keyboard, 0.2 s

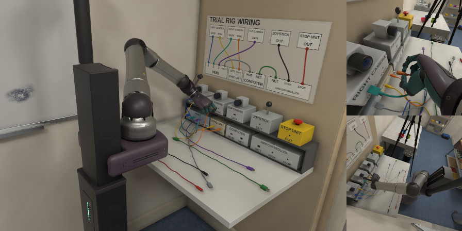R 226 528 1423, 40 86 32, 62 0 -78, 0, tips 17 36 106, 23 57 108, 6 45 62, -10 43 55, -22 42 50. Base. Camera 683, 1 36 93, 100 -4 0

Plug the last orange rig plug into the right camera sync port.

> d9 w7 thumb 0 -1 1 index 0 0 1
